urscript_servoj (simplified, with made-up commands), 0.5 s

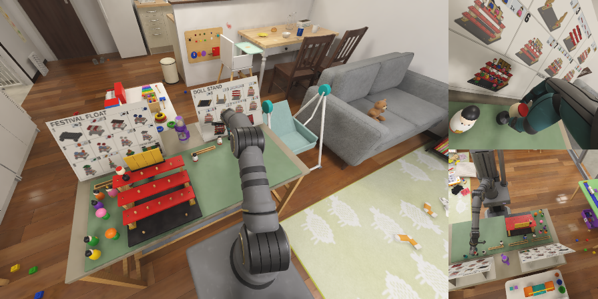R joints 19 59 4 60 -33 29 45, 655 -214 71, 0 0 -100, 78 -63 0, 14, tips 13 20 105, 13 56 105, 5 37 56. Torso joints 508. Base. Camera 12 125 728, 60 -28 -74, -42 -91 0
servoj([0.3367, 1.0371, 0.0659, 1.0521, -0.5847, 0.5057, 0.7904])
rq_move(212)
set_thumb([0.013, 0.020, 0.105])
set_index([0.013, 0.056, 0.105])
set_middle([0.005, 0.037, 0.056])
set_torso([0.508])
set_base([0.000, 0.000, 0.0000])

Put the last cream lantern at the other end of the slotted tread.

servoj([0.2126, 0.7902, 0.0055, 1.2691, -0.5858, 0.5939, 0.9408])
rq_move(255)
set_thumb([0.013, 0.027, 0.103])
set_index([0.013, 0.051, 0.104])
set_middle([0.005, 0.037, 0.054])
